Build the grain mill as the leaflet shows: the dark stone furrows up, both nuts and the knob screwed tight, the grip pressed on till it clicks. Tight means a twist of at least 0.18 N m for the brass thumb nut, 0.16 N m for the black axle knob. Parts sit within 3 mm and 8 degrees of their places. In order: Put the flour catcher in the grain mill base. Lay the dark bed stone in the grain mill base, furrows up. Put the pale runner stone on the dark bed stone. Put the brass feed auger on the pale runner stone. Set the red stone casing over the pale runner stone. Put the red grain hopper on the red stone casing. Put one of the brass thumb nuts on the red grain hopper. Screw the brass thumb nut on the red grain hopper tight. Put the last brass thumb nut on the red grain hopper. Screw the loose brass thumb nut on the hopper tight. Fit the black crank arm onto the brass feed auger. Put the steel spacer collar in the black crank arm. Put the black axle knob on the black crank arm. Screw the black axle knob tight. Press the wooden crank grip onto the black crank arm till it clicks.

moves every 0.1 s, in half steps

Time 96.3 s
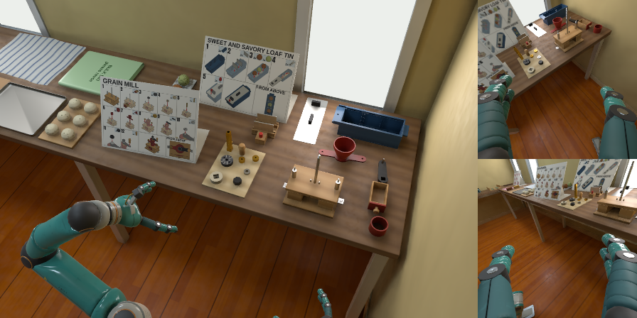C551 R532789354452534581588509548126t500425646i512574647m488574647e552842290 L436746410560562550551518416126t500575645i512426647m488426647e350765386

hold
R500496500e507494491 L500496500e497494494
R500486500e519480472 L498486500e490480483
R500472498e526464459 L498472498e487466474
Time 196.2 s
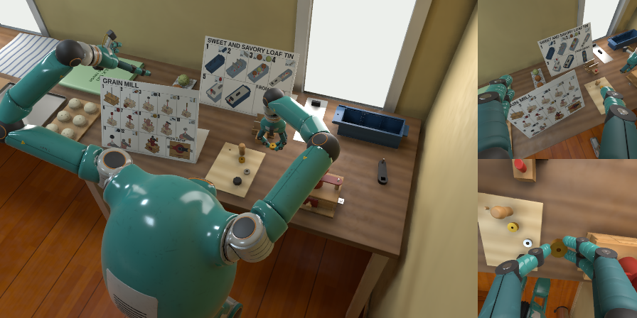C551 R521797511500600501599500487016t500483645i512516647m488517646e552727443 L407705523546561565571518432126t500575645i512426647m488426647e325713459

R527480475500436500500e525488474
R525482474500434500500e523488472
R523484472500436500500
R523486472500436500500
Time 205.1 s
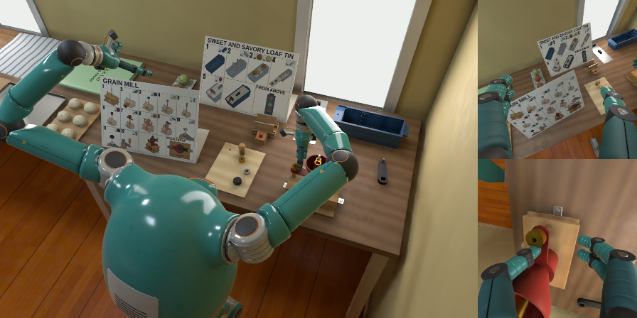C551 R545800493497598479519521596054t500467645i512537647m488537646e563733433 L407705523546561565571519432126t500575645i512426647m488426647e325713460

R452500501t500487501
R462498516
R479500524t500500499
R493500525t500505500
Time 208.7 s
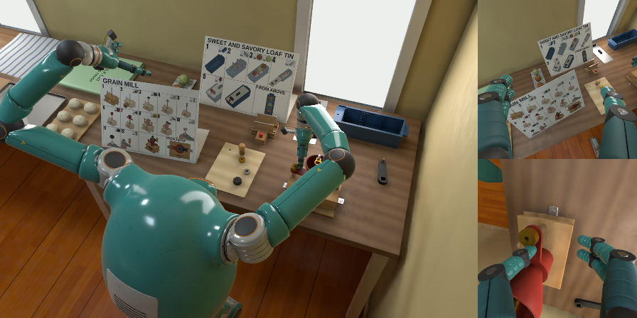C551 R546800496496598480518521596061t500459646i512537647m488537646e561734435 L407705523546561565571519432126t500575645i512426647m488426647e325713460

hold
hold
Rt500497500
Rt500498500
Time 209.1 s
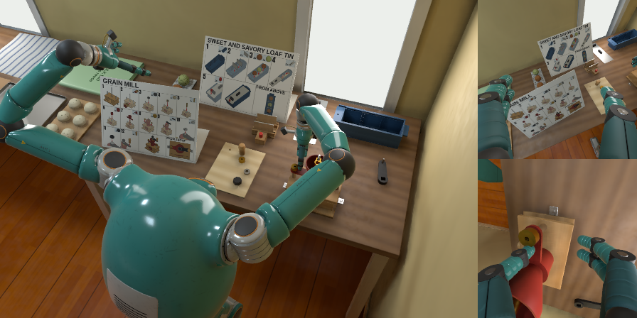C551 R546800496496598480518521596063t500457645i512537647m488537646e561734435 L407705523546561565571519432126t500575645i512426647m488426647e325713460

R491498493t500499500
R484500484
R474500481t500500501
R467500489t500501500
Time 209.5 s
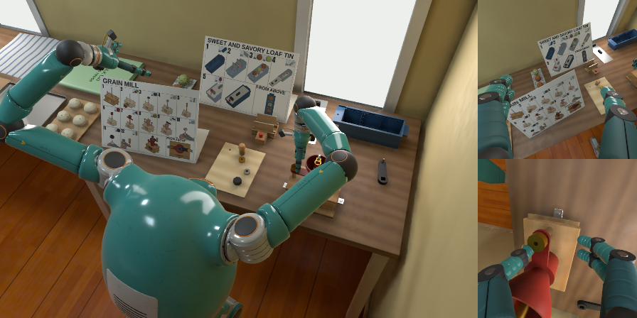C551 R543801493496598479518521596064t500456646i512537647m488537646e563734433 L407705523546561565571519432126t500575645i512426647m488426647e325713460

R466500500t500503500
R469500511t500504500
R476500520t500505500
R483498526t500506500
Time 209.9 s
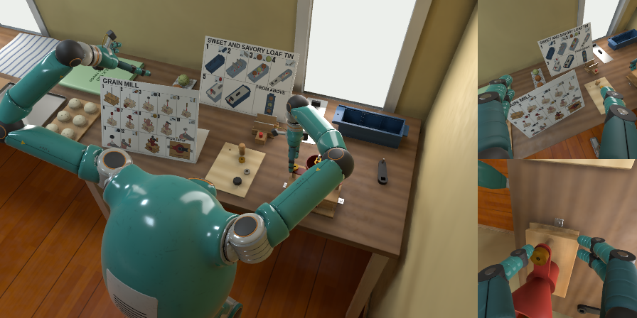C551 R537801495496598479519521596065t500456646i512537647m488537646e561734436 L407705523546561565571519432126t500575645i512426647m488426647e325713459

R497498530t500507500
R509500529t500508499
R522500522t500508499
R533500513t500508499
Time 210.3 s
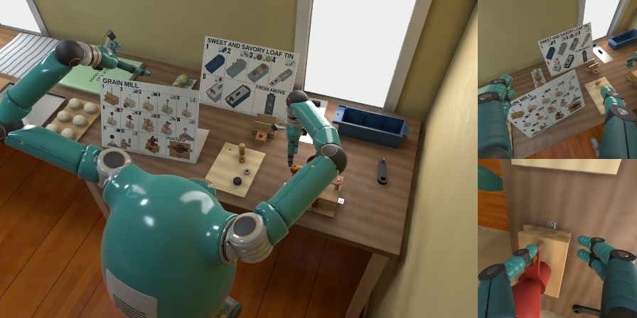C551 R538800501495598480519521596058t500463645i512537647m488537646e557735440 L406705523546561565571518432126t500575645i512426647m488426647e324713459

R540500500
R539502488t500501500
R524500480t500498500
R511500473t500495501e521488476
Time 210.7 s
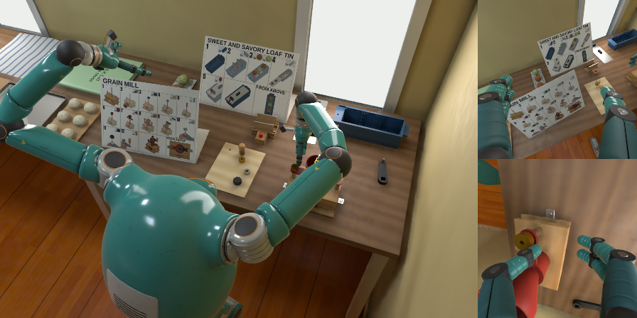C551 R545800498496598480519521596052t500469644i512537647m488537646e559735438 L407705523546561565571518432126t500575645i512426647m488426647e325713460

R505500472t500493501
R505498470t500489501
R497496470504492500500t500486502
R485494472514478501500t500495501i500499500m500499500
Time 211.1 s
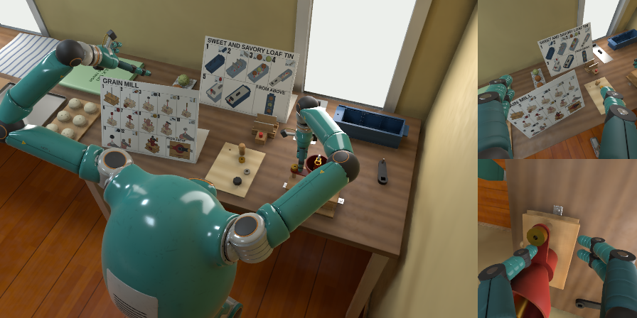C551 R545800492497598482514518597061t500460646i512537647m488537646e564733432 L407705523546561565571519432126t500575645i512426647m488426647e325713460

R480494476520470502500t500511500i500491500m500491500
R478494478520468502500t500512500i500488500m500488500
R478492478520468502500t500512500i500489500m500489500
R480492478520468502500t500504499i500496499m500496500
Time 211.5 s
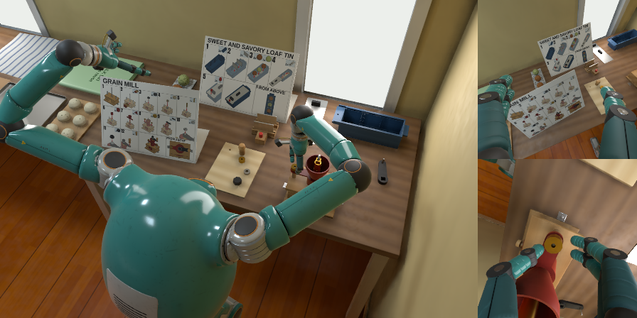C551 R541798488499600497490503599037t500472646i512526647m488526646e569731422 L407705523546561565571518432126t500575645i512426647m488426647e325713460

R486496482514476501500t500513496i500490497m500491498
R493498493506490501500t500504499i500497500m500498500
R498500500t500508498i500494499m500494499
Rt500497502i500502501m500501501
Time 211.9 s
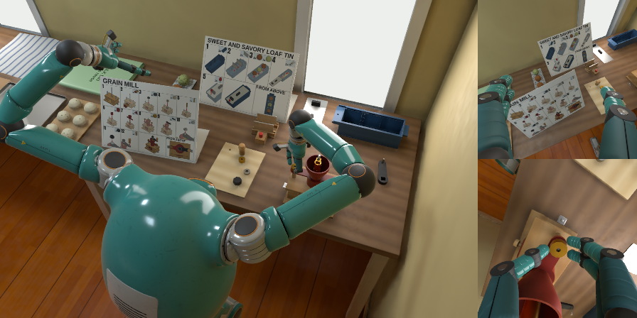C551 R539798486499600502482498598024t500480644i512521646m488521646e571730418 L407705523546561565571518432126t500575645i512426647m488426647e325713460

Rt500501502i500497501m500497501
R502502500t500501502m500497501
Rt500504500i500496500m500496500
R500502500t500505500i500495500m500495500
Rt500503500i500495500m500499500
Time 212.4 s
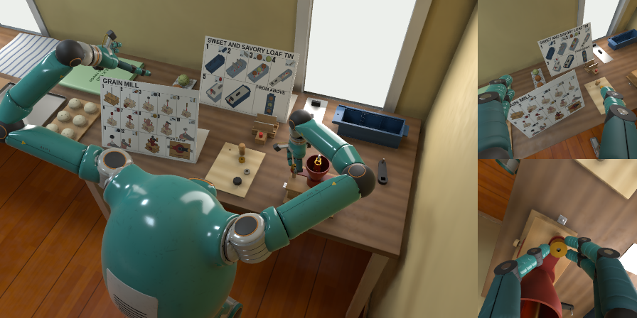C551 R539798486499600502483498598020t500481646i512518646m488519647e571731418 L407705523546561565571518432126t500575645i512426647m488426647e325713460

Rt500500499i500495500
Rt500506497i500497498m500495498
Rt500515494i500491496m500488496
Rt500519493i500488495m500485495
R500500500
Rt500516493
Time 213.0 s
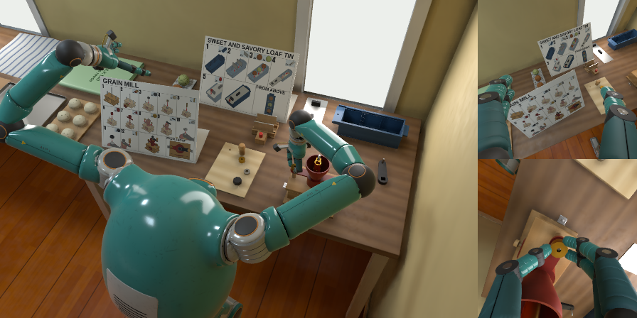C551 R539798486499600502483498598016t500483645i512516646m488518646e571731418 L407705523546561565571518432126t500575645i512426647m488426647e325713460

R500500500500524500500
R500500500500560500500
R498500500500582498500e496486502
R498500502500588498500t500518492i500487495m500484494
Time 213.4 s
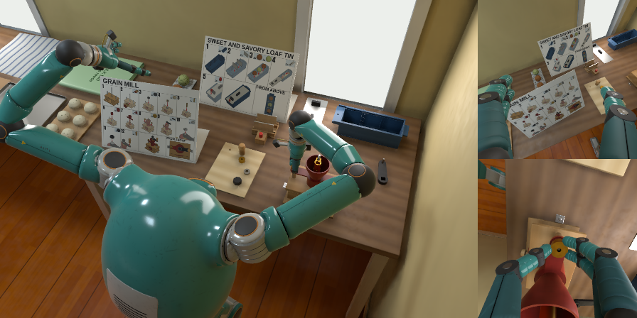C551 R539798486499600502520498598016t500484645i512515646m488518646e571729418 L407705523546561565571518432126t500575645i512426647m488426647e325713460

R500500502500590500500t500520491i500485494m500482493
R500500500500590500500t500522489i500484493m500480492
R500500500500568498500
R502500498500532498500i500485494
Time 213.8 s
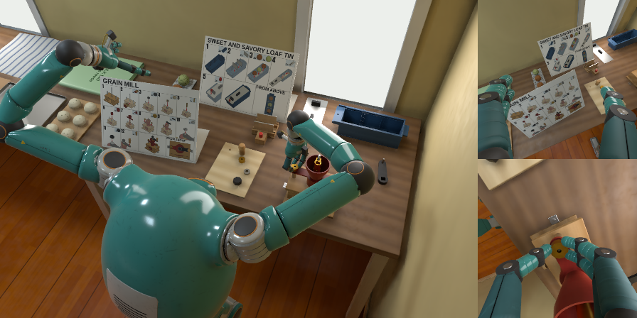C551 R539798487501600502572498570015t500484645i512514646m488518647e570728419 L407705523546561565571518432126t500575645i512426647m488426647e325713460

Ri500486494
hold
Rt500521490m500481492
R502498498t500510496i500493498m500491497
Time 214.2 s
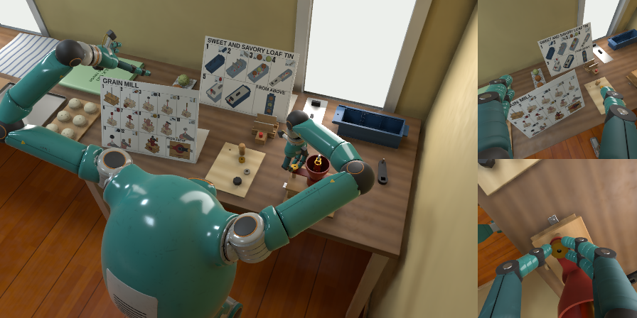C551 R539798487501600503574497567015t500484645i512514646m488518647e570728419 L406705523546561565571518432126t500575645i512426647m488426647e325713460

Rt500499500i500500501m500500501
R502496498t500498500i500501500m500501500
Rt500498500i500503500m500502500
Rt500497500i500504499m500503499
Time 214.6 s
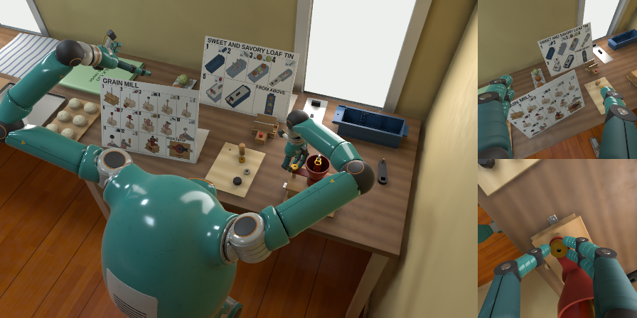C551 R539798487501600503574497567020t500481645i512516647m488520647e570728419 L407705523546561565571518432126t500575645i512426647m488426647e325713460

Rt500492500i500510500m500508500
Rt500492500i500511500m500507500
Ri500509500
Ri500504500
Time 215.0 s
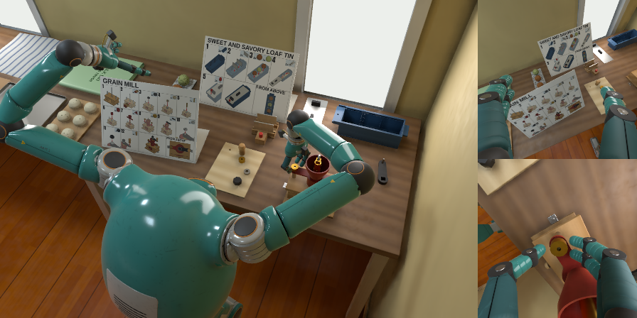C551 R539798486501600502574498567035t500474645i512525646m488526647e570728419 L407705523546561565571518432126t500575645i512426647m488426647e325713460

R500484500i500501500
R498456500i500499500
R480460514500510500500
R453494531500526500500e473490545
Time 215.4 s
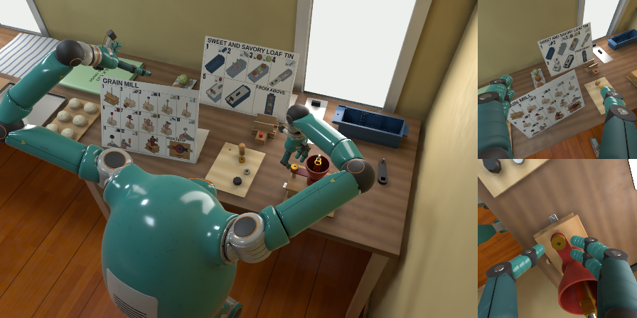C551 R537792487501600503576497565038t500473645i512527646m488527647e569725420 L407705523546561565571519432126t500575645i512426647m488426647e325713460

R433526545498538502500
R426536551500540502500
R426540551500540500500
R426538551500540500500
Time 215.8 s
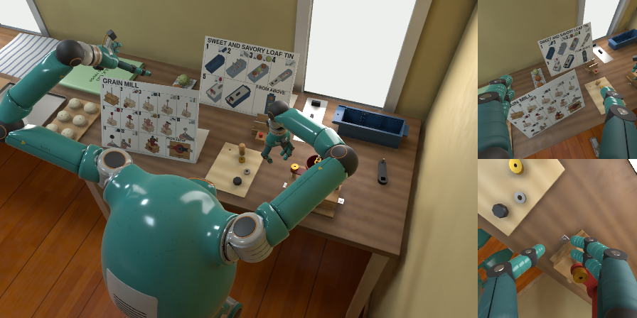C551 R524797496500600501590499544038t500472645i512527646m488527647e560728435 L407705523546561565571518432126t500575645i512426647m488426647e325713460

R424538550500542500500
R424538550500542500500
R426538551500540500500
R426538551500540500500
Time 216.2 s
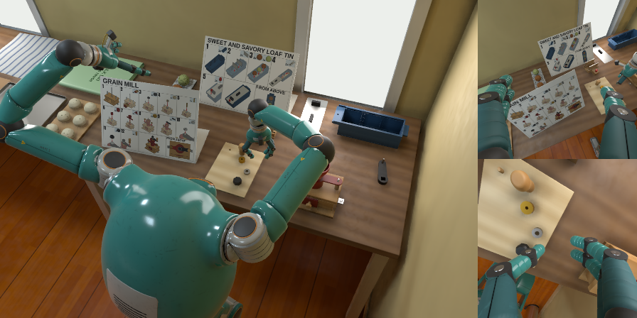C551 R508806508500600500599500514038t500472645i512527646m488527647e547734449 L407705523546561565571519432126t500575645i512426647m488426647e325713460

R424538550502540500500e424522552
R424538550502540500500
R444528536500530500500
R476512516500514500500
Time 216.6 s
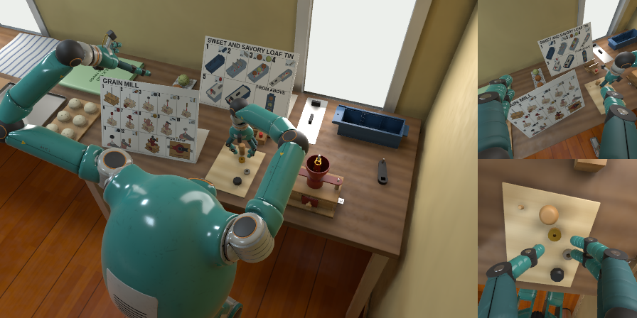C551 R491815519500600499598500482038t500472645i512527646m488527647e531739459 L406705523546561565571518432126t500575645i512426647m488426647e325713460

R498502502
hold
hold
hold
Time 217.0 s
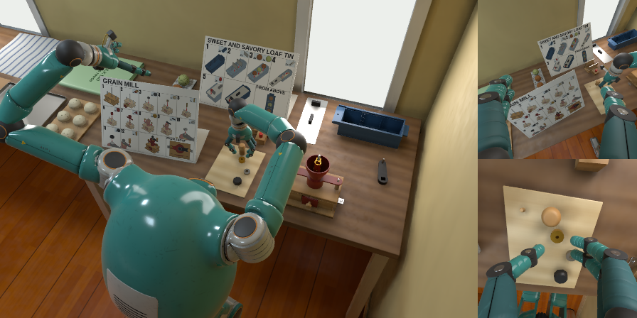C551 R490815519500600500598500481038t500472645i512527646m488527647e530740459 L407705523546561565571519432126t500575645i512426647m488426647e325713460

R500524502
R500548504
R500552502
R502540502t500503500i500497500m500495499
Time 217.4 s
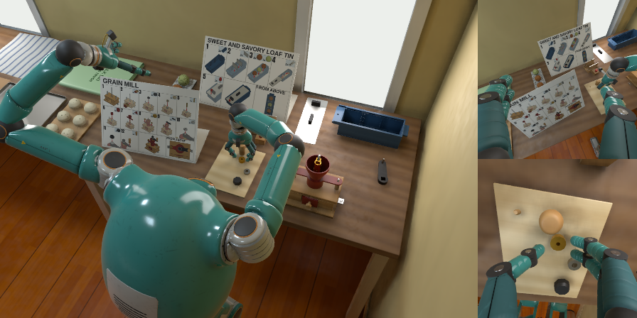C551 R490823520500600500598500481038t500472645i512527646m488527647e529744460 L407705523546561565571518432126t500575645i512426647m488426647e325713460

R500524500t500504500i500496500m500494499
R498512500i500496501m500495500
R500504500t500504500i500496500m500496500
Rt500504500i500495500m500496500
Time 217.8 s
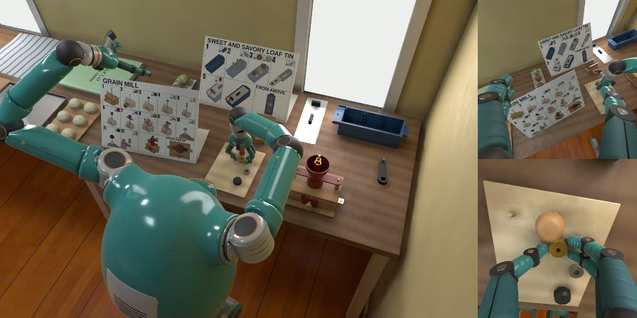C551 R490826520500600500598500481029t500476645i512523647m488522646e529747460 L407705523546561565571518432126t500575645i512426647m488426647e325713460

Rt500504500i500495500m500495500
Rt500504500i500495500m500496500
Rt500504500i500495500m500496500
Rt500499500i500495500m500495500
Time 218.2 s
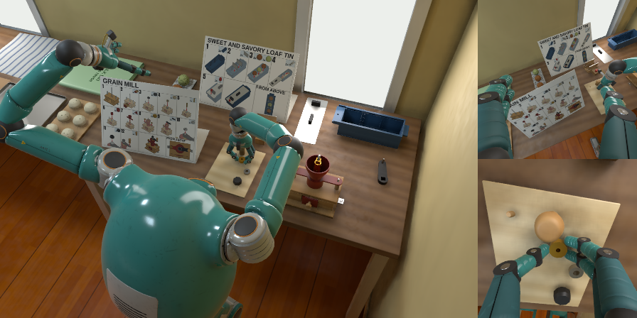C551 R490826520500600500598500481020t500480645i512518647m488517647e529747460 L407705523546561565571518432126t500575645i512426647m488426647e325713460

Rt500501500i500499500m500499500
Rt500506498i500496498m500497499
Rt500512496i500493497m500494497
R500498500t500514494i500490496m500492496
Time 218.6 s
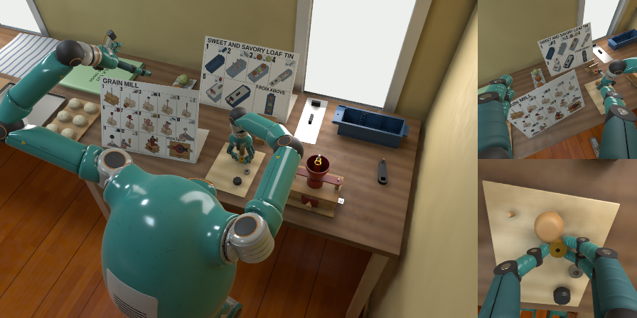C551 R491826520500600500598500481018t500481645i512517647m488516646e529747460 L407705523546561565571518432126t500575645i512426647m488426647e325713460

R500486500t500512495
R500472500t500512496m500491497
R500456500i500490496
R500450500
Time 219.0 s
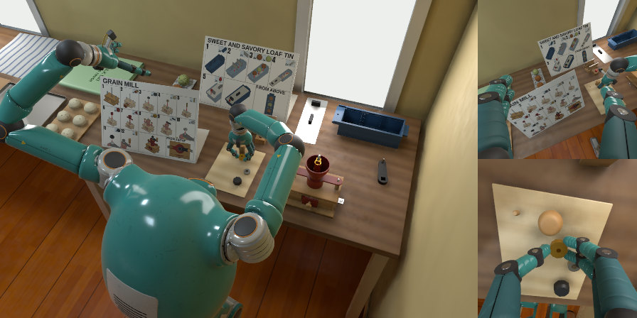C551 R490821520500600500598500481017t500482645i512516646m488516646e530743459 L407705523546561565571518432126t500575645i512426647m488426647e325713460

R500464502
hold
hold
R500500500
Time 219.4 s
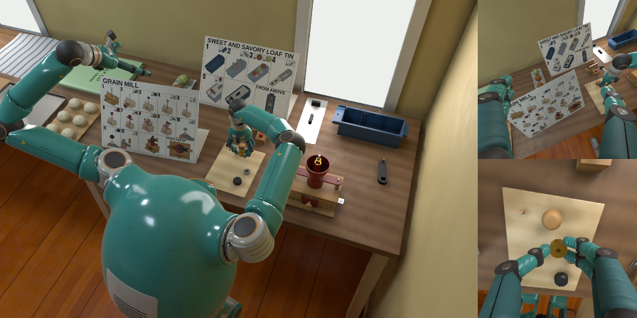C551 R490816520500600500598500481017t500482645i512516646m488516646e530741459 L407705523546561565571518432126t500575645i512426647m488426647e325713460

R506496501500502500500
R540478504500508500500
R575460510500516500500
R593452512500522500500
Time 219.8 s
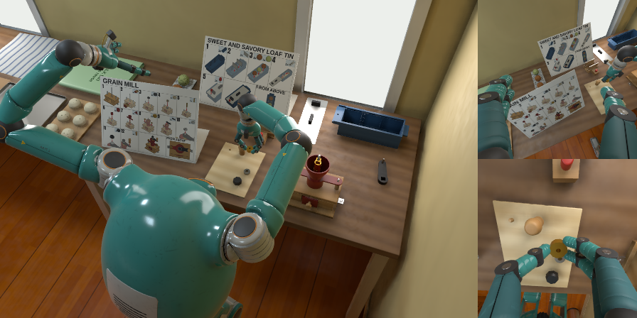C551 R501810521500600500596500473017t500482645i512516646m488516646e534738457 L407705523546561565571518432126t500575645i512426647m488426647e325713460

R595454510500522500500
R595454510500522500500
R596454508500522500500
R596456504498524500500
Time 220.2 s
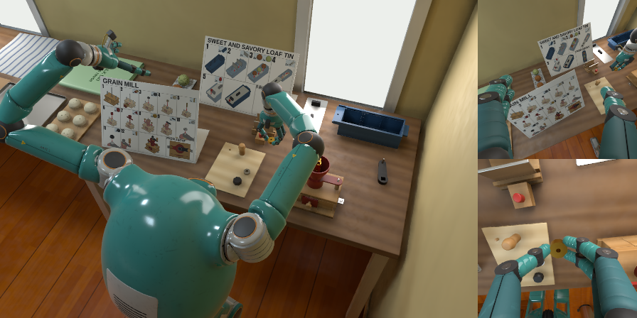C551 R522800523500600500590500457017t500482645i512516646m488516646e542734452 L407705523546561565571518432126t500575645i512426647m488426647e325713460

R597458498498524500500
R597462492500524500500
R598464486500524498500
R597466476500524498500
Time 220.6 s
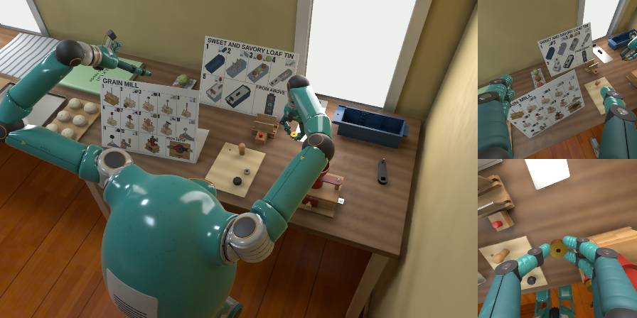C551 R544792521500600500581500441017t500482645i512516646m488516646e548731447 L407705523546561565571518432126t500575645i512426647m488426647e325713460

R596468466500524500500
R591474455500526500500
R588480449498526500500e541482452
R585484440498526500500e542482446
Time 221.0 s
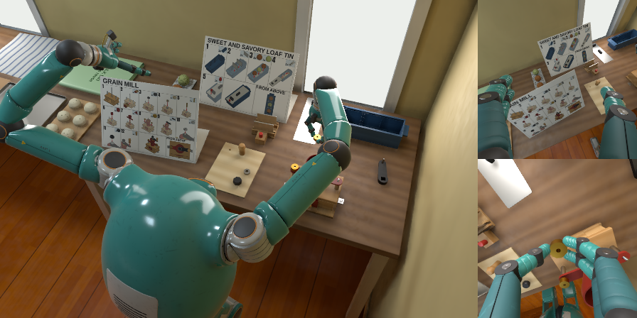C551 R564787510499600499568500427017t500482645i512516646m488516646e558728438 L407705523546561565571518432126t500575645i512426647m488426647e325713460

R579486434500526500500
R572492423498526500500
R559500416498526500500
R540508408498528500500
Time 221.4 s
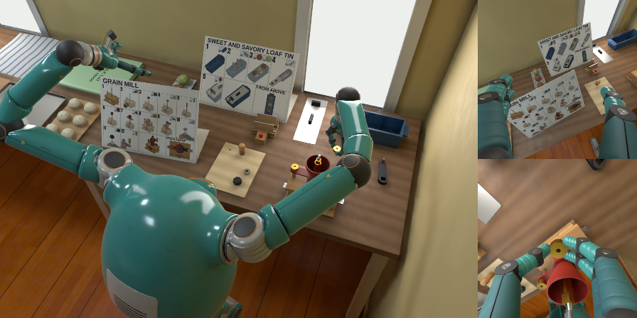C551 R578786493499600499552500415017t500482645i512516646m488516646e568725422 L407705523546561565571518432126t500575645i512426647m488426647e325713459

R518516401498530500500
R496524401500528500500
R481528410500526500500
R484520444498516500500
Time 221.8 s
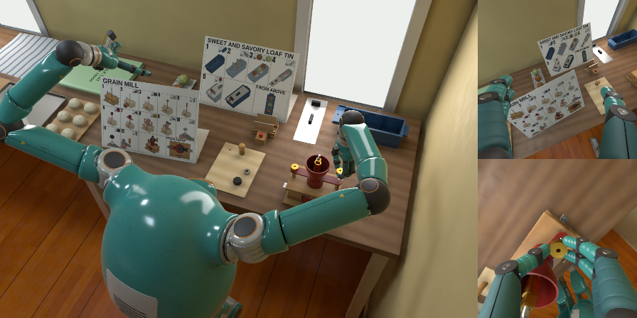C551 R577791473499600499534500406017t500482645i512516646m488516646e576724401 L407705523546561565571518432126t500575645i512426647m488426647e324713459

R492506481
hold
R500498502500500502500
hold
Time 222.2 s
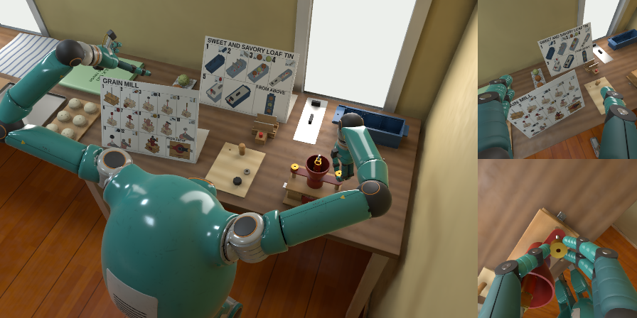C551 R576791472499600499533499406017t500482645i512516646m488516646e576724399 L407705523546561565571518432126t500575645i512426647m488426647e325713459

R502502500
R502512502
R504522504498500500500e499502510
R504524502
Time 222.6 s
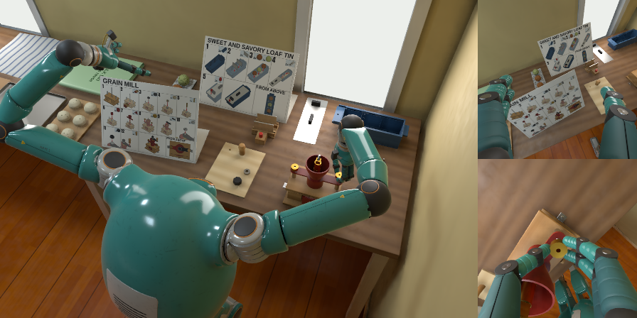C551 R577795473499600498533499406017t500482645i512516646m488516646e576724400 L407705523546561565571518432126t500575645i512426647m488426647e325713460

R502520502
R502516500
R500516500t500512495i500491497
R500510500
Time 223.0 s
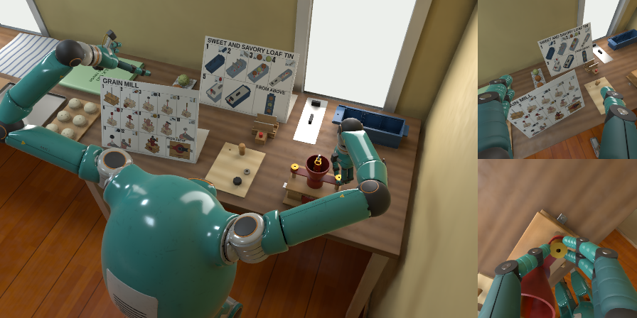C551 R577798473499600498533499406016t500483645i512516646m488516646e576726401 L407705523546561565571519432126t500575645i512426647m488426647e325713460

hold
hold
R502502500500544500500
R502502500500586498500
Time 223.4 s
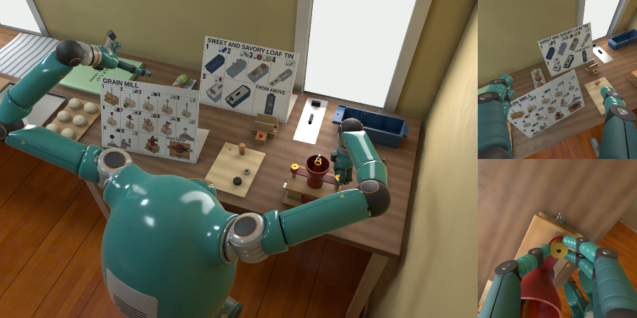C551 R577798473498600499512499401016t500483645i512516646m488516646e576726401 L406705523546561565571518432126t500575645i512426647m488426647e325713460

R502502500500602498500
R500502500500604500500e498490500
R500502500500604500500
R500502500500598500500
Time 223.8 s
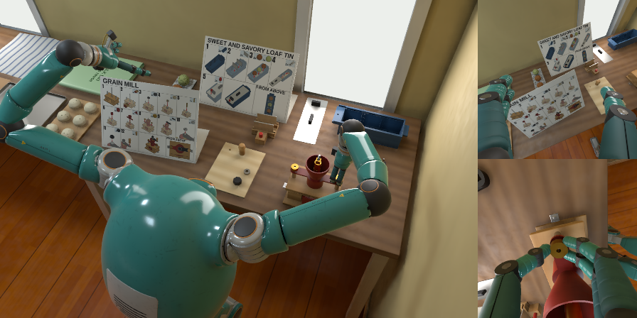C551 R577798473498600500447499415016t500483645i512516646m488516646e576724400 L407705523546561565571518432126t500575645i512426647m488426647e325713460

R500502502500562500500
R500502502500524500500
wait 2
Rt500509497i500493498m500492497
R500500502t500503499i500498499m500497499
R500498502t500499500i500501500m500501500
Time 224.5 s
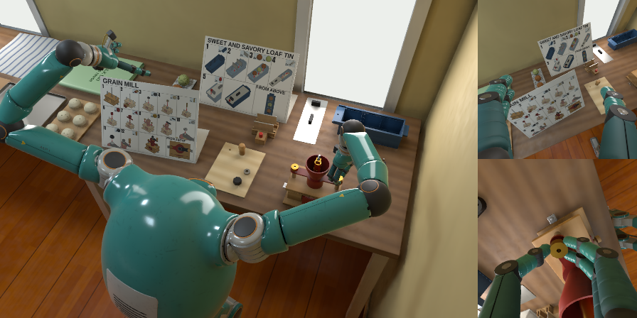C551 R577798473498600500426499433018t500482645i512517646m488517646e576724400 L407705523546561565571518432126t500575645i512426647m488426647e325713460

R498498502500496498500t500498500i500502500m500502500
R498500498504484496500t500497500i500503500m500503500
R496502496509472495500t500496500i500504500m500504500
R497504492511468495500t500488500i500513500m500512500
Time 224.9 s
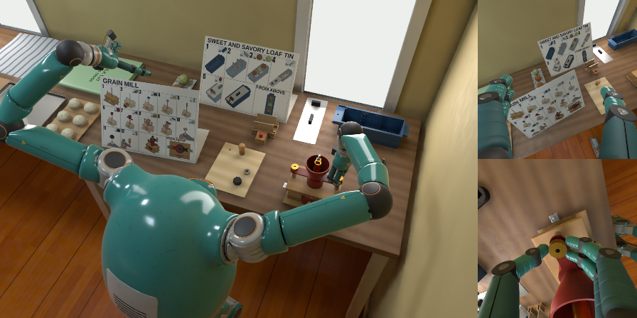C551 R577798472501600504436504423026t500478645i512521646m488521646e576724398 L407705523546561565571518432126t500575645i512426647m488426647e325713460

R499504492511466495500t500482500i500518500m500518500
R499504492509466493500
R499504492509466493500t500491500
R497504492511466495500m500504500
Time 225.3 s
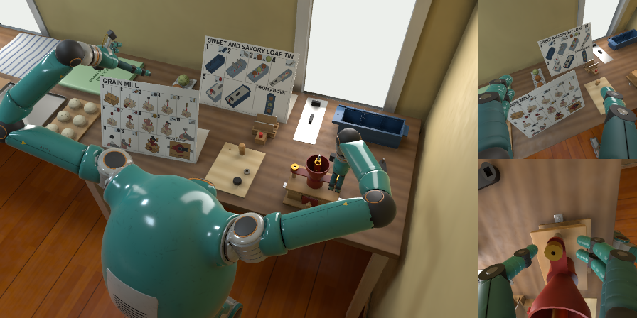C551 R577799471503599512458512410058t500462645i512537646m488537646e577724392 L407705523546561565571518432126t500575645i512426647m488426647e325713460

R499502492511466495500
R499504492511468493500e501498472
R499504490509470495500e499492474
R497502486506480497500e498494476
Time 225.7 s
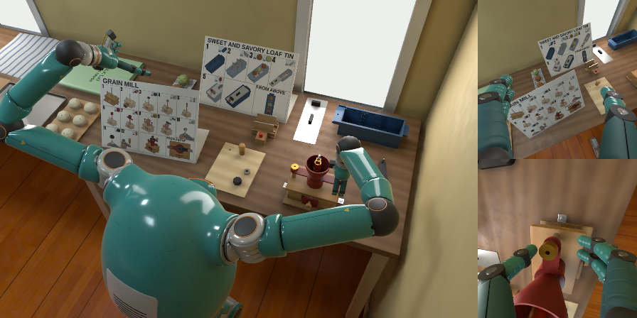C551 R577799469504598520480520404060t500461645i512538646m488538646e577723386 L407705523546561565571518432126t500575645i512426647m488426647e325713459

R498502482e500502478
R508502481e500502480
R518500480
R519500476t500504500
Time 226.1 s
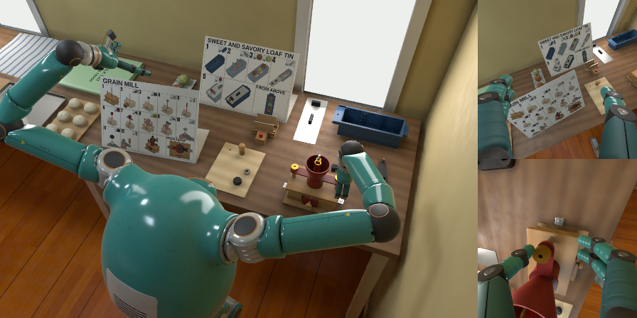C551 R579799465504598521482522404064t500457645i512538646m488538646e577723381 L406705523546561565571518432126t500575645i512426647m488426647e324713459

R511502471t500505500
R497502470t500506500
R485500472t500507500
R472500481t500508500
